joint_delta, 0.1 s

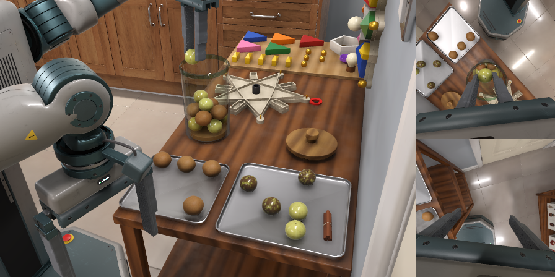R joints 101 40 -86 100 100 -99 76, 605 -221 166, 0 0 -100, -27 -96 0, 128. L joints 121 61 -94 118 118 -101 -58, 461 317 242, -3 -6 -100, -88 47 0, 37. Torso joints 580. Base. Camera 925 -511 636, -39 73 -56, 90 44 -5

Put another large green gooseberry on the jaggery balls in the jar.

L452514486535457543511499 B500500500
